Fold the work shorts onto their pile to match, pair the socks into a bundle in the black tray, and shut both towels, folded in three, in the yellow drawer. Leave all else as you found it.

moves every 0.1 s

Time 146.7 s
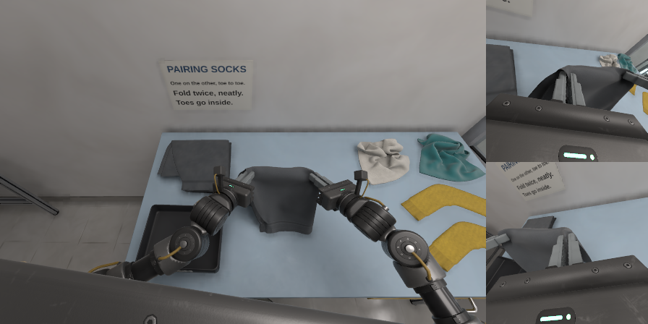C554 R557653345459534584591517538007e610638228 L508652347550534580586483453006e419646259 E508554

R498469504515502500500 L498470514515509497500
R498470505514503500500 L498470515514509497500
R498470505513504499500 L498469516512509498500
R497471505510506499500e484507498 L498470517510509498500
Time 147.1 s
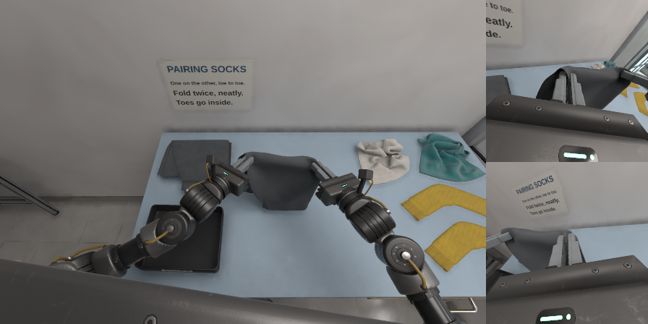C554 R556642347462520590593510537007e605641225 L507642353559519578580489441006e410642268 E508554

R495473504508507499500 L497472517508508499500
R491475504506507499500 L494475517506508499500
R488478503504507499500 L491478516504508499500
R486481503503507499500 L488481515503507499500
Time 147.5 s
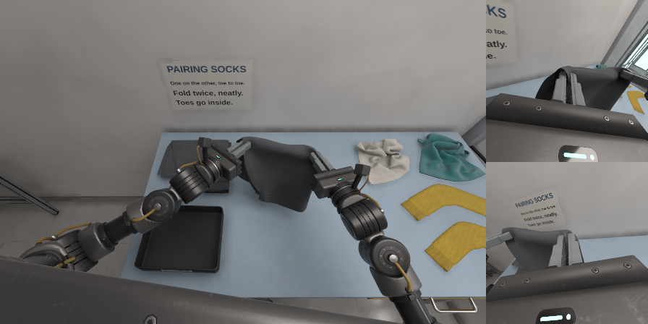C554 R553632348471512595596506528007e596644226 L505632359568511572573494432006e403636278 E508554

R484484502502507500500 L487483513502507499500
R484486502502506500500 L486486512502506499490
R484488502502506500500 L486488511501506500500e480480516
R485489502502506499500 L487490511501505500500e482481515
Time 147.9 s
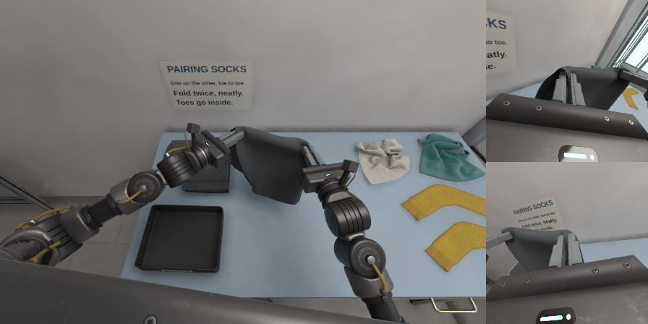C554 R546626350481509598598505519007e581648227 L499625365575509566566495425005e395629285 E508554

R485490501501505499500 L488490510501505500500
R487492501501505500500 L489492508501505500500
R488493500501505500500 L490492507501505500500
R489494500501504500500 L491493507501504500500
